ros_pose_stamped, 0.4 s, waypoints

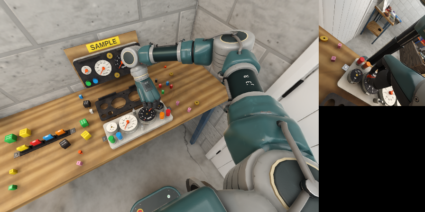R 456 -165 84, 0 0 -100, -99 -10 0, 2, tips 15 33 125, 16 57 126, 7 43 68, -10 41 61, -22 40 55. Base. Camera 119 -35 597, 51 -24 -82, -43 -90 0
pose: {position: {x: 0.4563, y: -0.1645, z: 0.0838}, orientation: {x: 0.743, y: -0.669, z: 0.000, w: 0.001}}
gripper: {position: 0.0018}
thumb: {thumb_x: 0.0150, thumb_y: 0.0333, thumb_z: 0.1249}
index: {index_x: 0.0162, index_y: 0.0567, index_z: 0.1262}
middle: {middle_x: 0.0065, middle_y: 0.0434, middle_z: 0.0685}
ring: {ring_x: -0.0103, ring_y: 0.0411, ring_z: 0.0608}
little: {little_x: -0.0217, little_y: 0.0404, little_z: 0.0553}
base: {forward: 0.0000, left: 0.0000, turn_left: 0.000}

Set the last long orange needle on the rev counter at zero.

pose: {position: {x: 0.4491, y: -0.1282, z: 0.0747}, orientation: {x: 0.862, y: -0.507, z: -0.001, w: 0.000}}
gripper: {position: 0.0000}
thumb: {thumb_x: 0.0158, thumb_y: 0.0385, thumb_z: 0.1237}
index: {index_x: 0.0169, index_y: 0.0516, index_z: 0.1247}
middle: {middle_x: 0.0064, middle_y: 0.0433, middle_z: 0.0690}
ring: {ring_x: -0.0105, ring_y: 0.0413, ring_z: 0.0604}
little: {little_x: -0.0214, little_y: 0.0403, little_z: 0.0553}
base: {forward: 0.0000, left: 0.0001, turn_left: 0.000}
